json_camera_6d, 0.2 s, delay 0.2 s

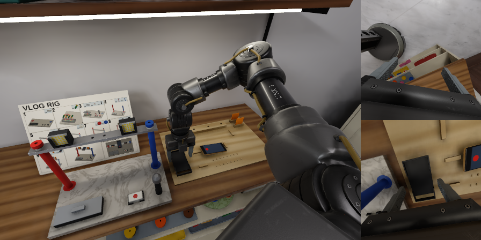R -1 156 699, 0 79 62, 96 -18 23, 80. L -511 365 157, 0 79 62, -91 -26 33, 110. Base. Head -38 38. Camera 619, 0 -78 -62
{"right": {"position": [-0.001, 0.156, 0.699], "rotation": [-0.292, -0.591, 0.752, 0.956, -0.180, 0.231], "gripper": 0.080}, "left": {"position": [-0.511, 0.365, 0.157], "rotation": [-0.415, 0.563, -0.714, -0.910, -0.257, 0.326], "gripper": 0.110}, "base": [0.000, 0.000, 0.000], "head": [-0.670, 0.669]}

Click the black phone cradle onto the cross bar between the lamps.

{"right": {"position": [-0.001, 0.172, 0.712], "rotation": [-0.292, -0.593, 0.751, 0.957, -0.179, 0.230], "gripper": 0.080}, "left": {"position": [-0.511, 0.365, 0.157], "rotation": [-0.415, 0.563, -0.714, -0.910, -0.256, 0.327], "gripper": 0.110}, "base": [0.000, 0.000, 0.000], "head": [-0.670, 0.669]}
